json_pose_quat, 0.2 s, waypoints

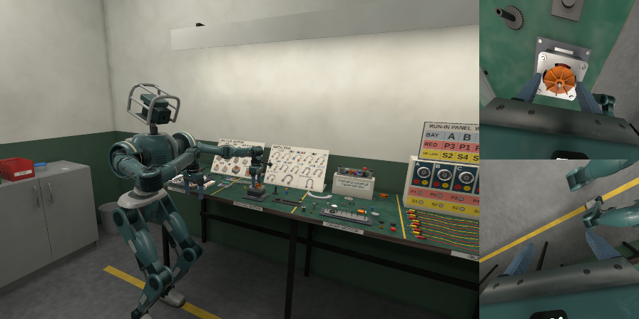R 319 -41 127, 2 0 -100, -97 26 -2, 100. L 484 376 88, 2 1 -100, -2 -100 -1, 68. Base. Camera 1085 -1036 611, -44 87 -23, 89 46 2
{"right": {"position": [0.319, -0.041, 0.127], "rotation": [0.006, -0.610, 0.792, -0.007], "gripper": 0.100}, "left": {"position": [0.484, 0.376, 0.088], "rotation": [0.005, -1.000, 0.009, -0.008], "gripper": 0.068}, "base": [0.000, 0.000, 0.000]}

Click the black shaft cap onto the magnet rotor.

{"left": {"position": [0.484, 0.376, 0.100], "rotation": [0.005, -1.000, 0.009, -0.009]}}
